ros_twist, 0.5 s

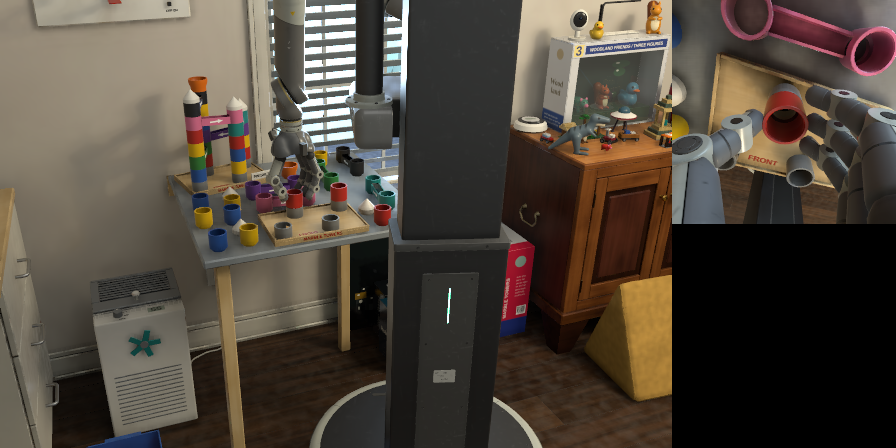R 404 328 804, 0 0 -100, 56 -83 0, 42, tips 0 -33 176, 30 30 178, 0 33 179, -30 30 178. Base. Camera -1356 247 1526, 91 -2 -42, -2 -100 -1

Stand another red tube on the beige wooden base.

twist: {linear: {x: 0.000, y: 0.000, z: 0.005}, angular: {x: 0.00, y: 0.00, z: 0.00}}
gripper: {position: 0.048}
thumb: {thumb_x: 0.000, thumb_y: -0.012, thumb_z: 0.001}
index: {index_x: 0.000, index_y: 0.006, index_z: 0.000}
middle: {middle_x: 0.000, middle_y: 0.014, middle_z: 0.002}
ring: {ring_x: 0.000, ring_y: 0.006, ring_z: 0.000}
cmd_vel: {linear: {x: 0.000, y: 0.000}, angular: {z: 0.000}}
